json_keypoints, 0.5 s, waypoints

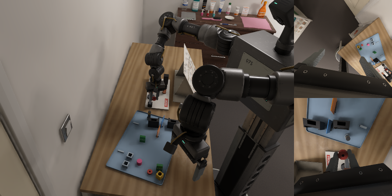R 320 -493 952, 0 0 -100, 96 -27 0, 29. L 609 177 1338, 0 0 -100, 0 -100 0, 110. Base. Camera 929 482 1952, -37 -65 -66, -89 46 5
{"right": {"points": [320.0, -493.2, 1071.9, 296.9, -486.5, 951.8, 343.9, -499.6, 951.9]}, "left": {"points": [608.8, 176.8, 1458.3, 608.6, 111.8, 1338.3, 608.7, 241.8, 1338.3]}, "base": [0.0, 0.0, 0.000]}

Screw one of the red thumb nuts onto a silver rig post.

{"right": {"points": [207.5, -663.9, 1114.8, 190.4, -658.8, 994.7, 225.5, -668.2, 994.8]}, "left": {"points": [608.2, 176.7, 1458.6, 608.1, 111.7, 1338.6, 608.3, 241.7, 1338.6]}, "base": [0.0, -0.1, 0.000]}
